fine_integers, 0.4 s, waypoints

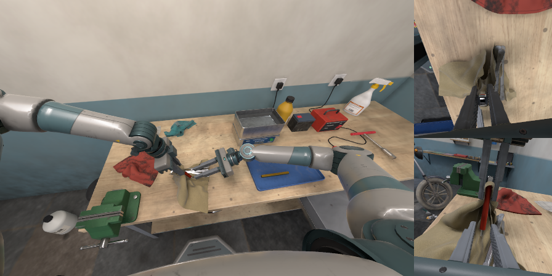R 454 -7 972, -5 92 -38, 100 6 0, 31. L 451 61 1020, 1 -31 -95, 100 5 -1, 19. Base. Head -8 48. Camera 134 -12 1576, 66 -9 -75, -14 -99 0
45383,-696,97163,-14378,-15247,-9649,3118,45084,6109,101958,19933,21035,-3238,1875,0,0,0,-1401,8391

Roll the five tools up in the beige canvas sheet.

45381,1493,96465,-14359,-15232,-9695,3118,45075,6140,102016,19931,21043,-3252,1490,-7,-1,-1,-1399,8391
